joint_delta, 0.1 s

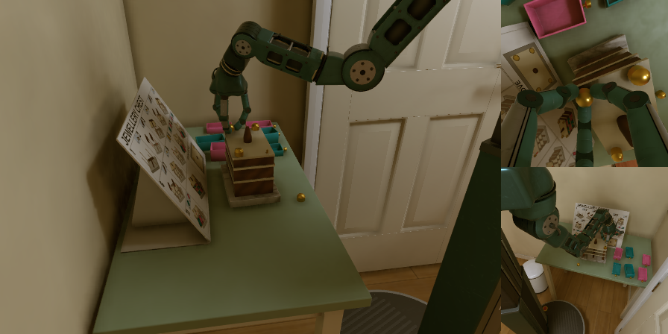R joints -44 27 82 -20 -74 -149, 465 328 953, -1 1 -100, -97 -22 0, 18, tips 0 -17 152, 15 8 153, -15 9 153. Torso joints 787. Base. Camera -321 776 1331, 73 -48 -49, -55 -83 -1

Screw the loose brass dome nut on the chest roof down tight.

R471547420355391777483t500513494i485491490m517490490 B500500500
